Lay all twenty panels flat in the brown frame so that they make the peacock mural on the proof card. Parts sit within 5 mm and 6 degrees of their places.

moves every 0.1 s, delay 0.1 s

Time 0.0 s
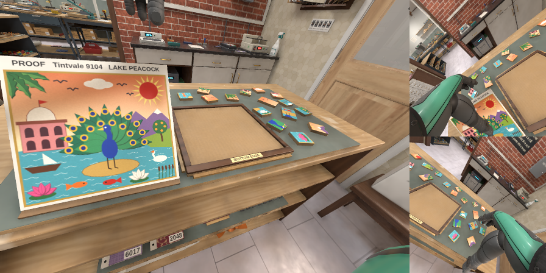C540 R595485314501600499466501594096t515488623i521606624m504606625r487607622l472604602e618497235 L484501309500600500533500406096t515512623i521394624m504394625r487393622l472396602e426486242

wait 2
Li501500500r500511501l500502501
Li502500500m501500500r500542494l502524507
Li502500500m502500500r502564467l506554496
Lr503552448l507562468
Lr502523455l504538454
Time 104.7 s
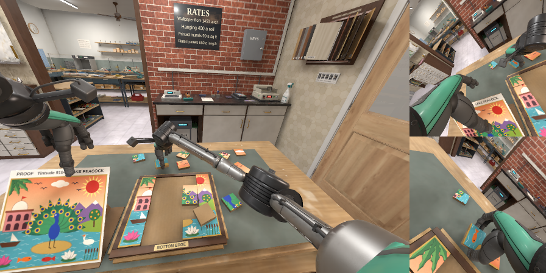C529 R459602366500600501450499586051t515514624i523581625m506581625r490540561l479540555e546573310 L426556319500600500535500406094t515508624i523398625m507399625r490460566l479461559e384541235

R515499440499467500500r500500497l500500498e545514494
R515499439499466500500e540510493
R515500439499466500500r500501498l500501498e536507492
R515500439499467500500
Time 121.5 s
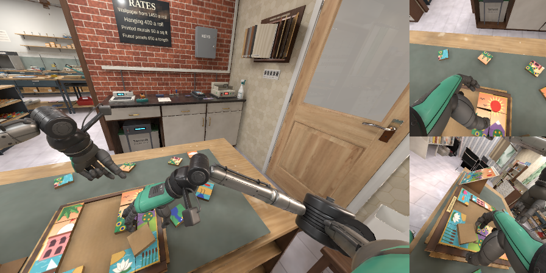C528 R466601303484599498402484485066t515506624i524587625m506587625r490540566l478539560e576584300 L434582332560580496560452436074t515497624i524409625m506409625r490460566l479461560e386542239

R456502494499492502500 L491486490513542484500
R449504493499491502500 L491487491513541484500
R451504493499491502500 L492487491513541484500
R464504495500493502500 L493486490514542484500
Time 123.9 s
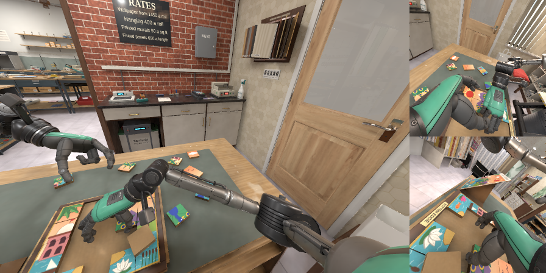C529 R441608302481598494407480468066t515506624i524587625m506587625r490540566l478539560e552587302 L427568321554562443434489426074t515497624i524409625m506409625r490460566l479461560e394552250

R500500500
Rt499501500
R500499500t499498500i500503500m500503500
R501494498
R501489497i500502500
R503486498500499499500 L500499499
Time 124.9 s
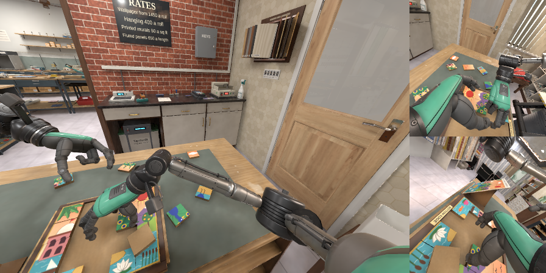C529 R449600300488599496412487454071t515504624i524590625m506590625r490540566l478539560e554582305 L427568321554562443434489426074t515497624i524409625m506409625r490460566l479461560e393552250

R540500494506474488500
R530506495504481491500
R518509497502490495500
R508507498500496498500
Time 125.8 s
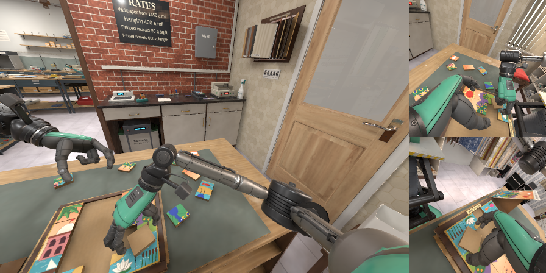C529 R463602299501600501428501431071t515504624i524590625m506590625r490540566l478539560e557579307 L427568321554562443434489426074t515497624i524409625m506409625r490460566l479461560e393552250

R500513500t500503500m500498500r500500501l501500500
R500509500t500503500m500498500r500501500
Rt500498500r500500501
R500501500
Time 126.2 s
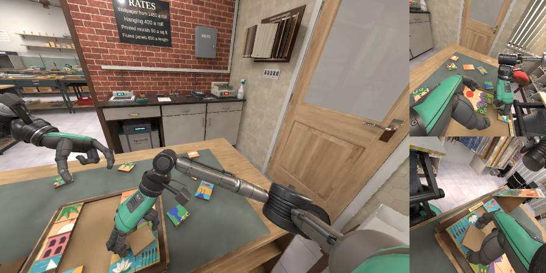C529 R463607299501600501428501431064t515508624i524587625m506588625r490541566l479539560e557581306 L427568321554562443434489426074t515497624i524409625m506409625r490460566l479461560e393552250

hold
hold
Rt500506500i500494500m500494500
R501500500499499500500t500512500i500489500m500489500
Rt500501500i500497500m500495500
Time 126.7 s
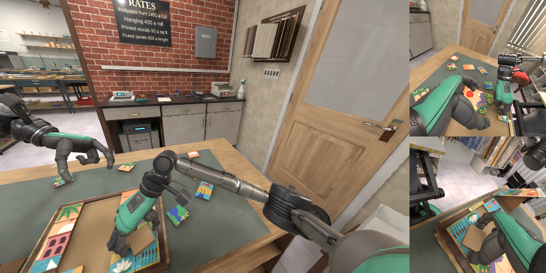C529 R463608299501600501428501430055t515512624i524582625m506582625r490540566l479539560e557581306 L427568321554562443434489426074t515497624i524409625m506409625r490460566l479461560e393552250

R500499500t500505500i500498500m500498500r500500498l500500499
Rt501508500i499498500m500499500r500500497l500500497
R500498500501500500500
R500493499504499500500t501508499i500495499m500496499r500500497l501500497
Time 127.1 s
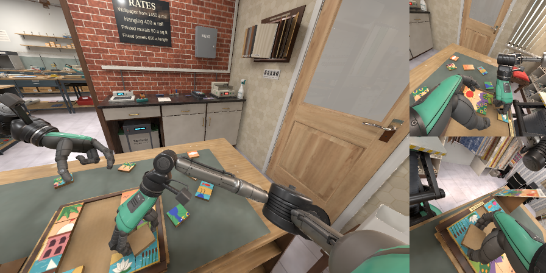C529 R463607299501600501428501430052t515514625i523581626m506581625r490540564l479539557e557581306 L427568321554562443434489426074t515497624i524409625m506409625r490460566l479461560e393552250

R500485499508498500500t500507499m500494499r500500497l501501497
R498475498517495501500i500494500
R495468498526491501500t500508499m500496499r500500497l500500498
R491470498533489501500i499496500r500500497l500500498e484471513
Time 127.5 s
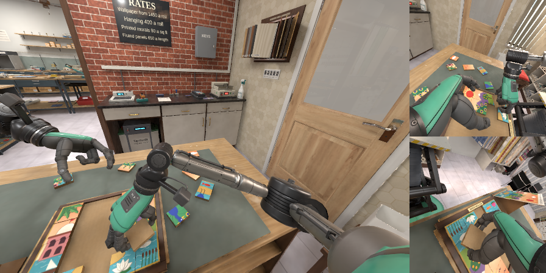C529 R462598299499597525434518427051t515513624i524580626m507580625r490540561l479540555e554575309 L427568321554562443434489426074t515497624i524409625m506409625r490460566l479461560e393552250

R488478500537488502500e483471511
R486486501538488502500 L500500500
R485490502539488502500r500501499l500501499
R484492504539488502500
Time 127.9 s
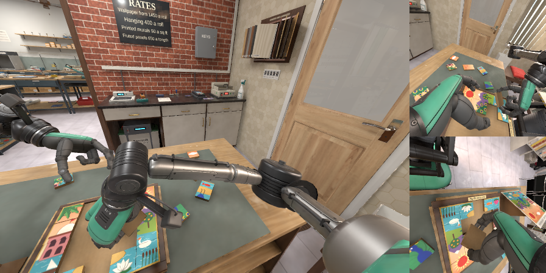C528 R456590302488569571445555437051t515513624i523580625m507580625r490540558l479540553e547564313 L427568321554562443434489426074t515497624i524409625m506409625r490460566l479461560e394552250

R485494505539487502500
R485495505539487502500i500496500r499501499l500501499
R485495506539487503500
R485495508539488503500
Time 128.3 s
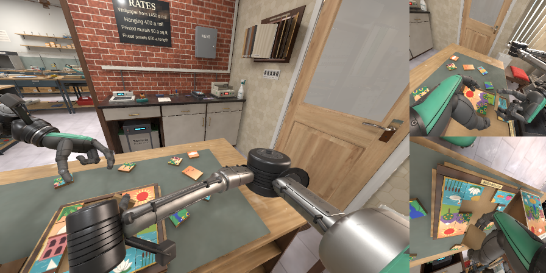C528 R450586305473527593452580463051t515514624i524580625m507580625r490541558l478541552e542559314 L427568321554562443434489426074t515497624i524409625m506409625r490460566l479461560e394552250

R485495508539488502500r500501499
R484495509539488502500
R484495510539487502500
R485495511537488502500
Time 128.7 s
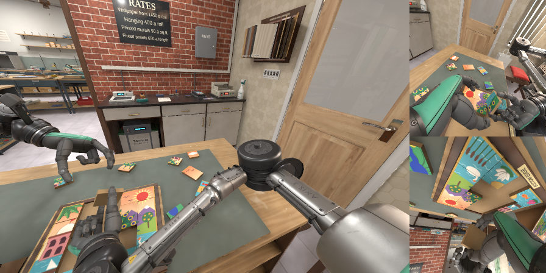C528 R441582309455466583452587509051t515514624i524580626m507580625r490542557l478542552e535552313 L427568321554563443434489426074t515497624i524409625m506409625r490460566l479461560e394552250

R487495510534489502500e497500499
R490495508525491501500e505510500
R494497505516494500500e508513500
R497498502508497500500e505508500
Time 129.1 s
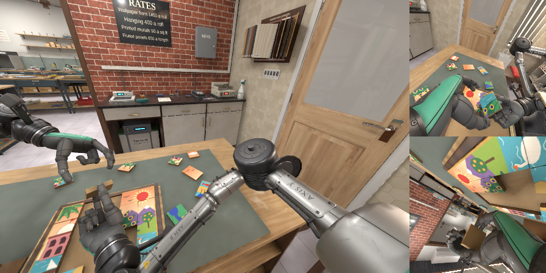C528 R437579311447440560448579533051t515514624i524580626m507580625r490542557l478542552e535553313 L427568321554562443434489426074t515497624i524409625m506409625r490460566l479461560e394552250

hold
hold
hold
L504503496501500500500t500499500i500501500
L508508491502499499500t500495500i500503500m500503500r500500499l500500499
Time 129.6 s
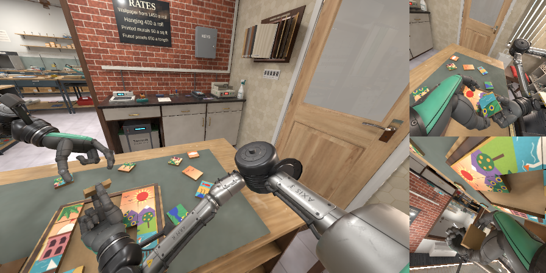C528 R436579311446437556447577536051t515514624i524580626m507580625r490542557l478542552e536555313 L427568321554562443434489426074t515497624i524409625m506409625r490460566l479461560e394552250

L511512487503498499500t500498500i500502500m500502500r499500500l500499500
L513513485503498499500t500498500r500500499
L511511487t500493500i500504500m500504500r500500498l500500499
L508508491t500498500i500501500m500501500r501500500l500501500
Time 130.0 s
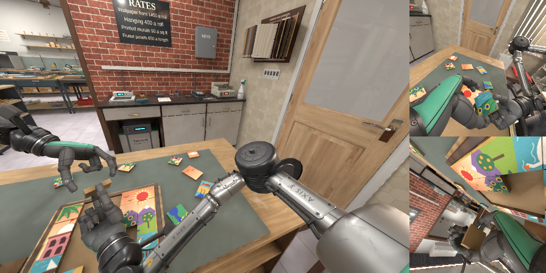C528 R436579311446437556447577536051t515514624i524580626m507580625r490542557l478542552e536555313 L432574316555564447435493424068t515494624i524411625m506411625r490460566l479460560e388557241

L505504496t500494500i500504500m500503500r500500499l500500499
Lt500503500i500499500m500499500r500500501l500500501
hold
Li500499500
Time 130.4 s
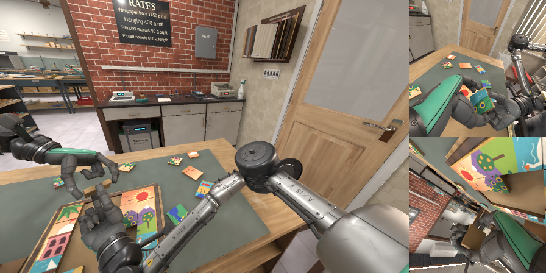C528 R436579311446437556447577536051t515514624i524580626m507580625r490542557l478542552e536555313 L434575314556564447436493424063t515491625i524414625m506413625r490460565l478461559e388558240

Lt500497500i500503500m500503500
L500500500499500500500t500491500i500509500m500509500
Lt500488500i500512500m500512500
L500500500t500498500i500501500m500501500
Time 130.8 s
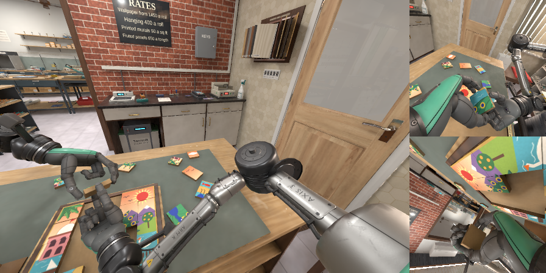C528 R436579311446437556447577536051t515514624i524580626m507580625r490542557l478542552e536555313 L434575314556564446436492424052t515487625i524420625m506419625r490460566l478461560e388558240

Lt500494500i500502500m500501500r500500498l501500498
Lt501493499m500501499r500500497
Lt501492499i500504500m500504499l501500497
Li500505499m500504499r500500497l501500497
Lt500492499m500505499r500500497
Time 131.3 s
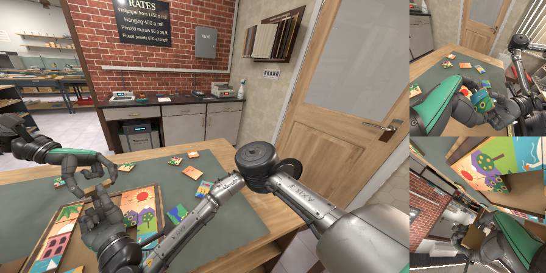C528 R436579311446437556447577536051t515514624i524580626m507580625r490542557l478542552e536555313 L434575314556564446436492424052t515486624i524419626m506419625r490460563l479461557e388558240

Rt500506500i500497500m500497500 Lr500500497l500500498
R501500500t500502500i500499500m500499500 Lm500504500r500500497l500500498
Rt500499500i500501500m500501500
Rt500499500i500501500m500501500 Li499504500r500499498l500499498
Rt500498500i500502500m500502500
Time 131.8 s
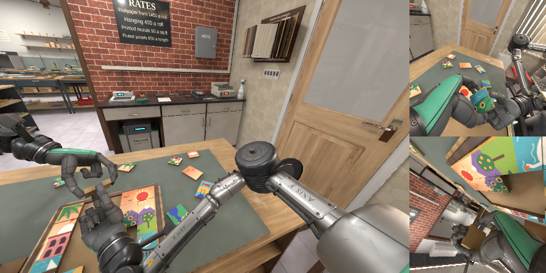C528 R436579311446437556447577536054t514512624i524581626m507582625r490542557l478542552e536555313 L434575314556564446436492424051t515486624i524420625m506419625r491460559l479461554e388558240

Rt500498500i500503500m500503500
Rt500494500i500506500m500506500r500499501l500499501 Lr499499499l500499499
Rt501491500i500508500m500508500r500500503l500498504
Rr500499504l500499503
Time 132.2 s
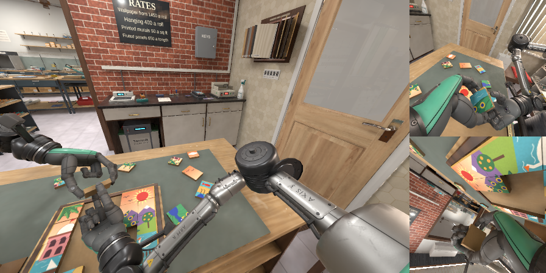C528 R436579311446437556447577536065t514507624i524587626m507587625r490541558l478541553e536555313 L434575314556564446436492424052t515486624i524420625m506419625r490459558l478459552e388558240

Rl501498503 Li500505500r500499499l500499499
Rt500499500r500499506l501499504
Rl501499504
R501500499l500501503
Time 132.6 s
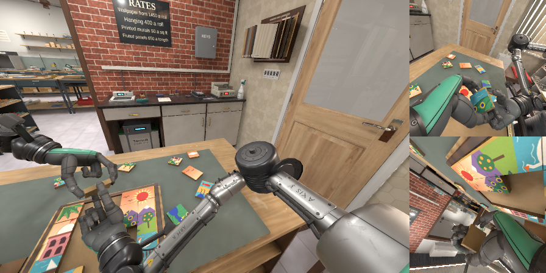C528 R436579311446437556447577536073t515503624i524590626m507591625r490540563l479539557e536555313 L434575314556564446436492424051t515486624i524420625m506420625r490458557l478458551e388558240

R504504496498501500500r500500502l500500502
R510507492494502500500
R520505492483504499500
R529499497471506498500 L500499500
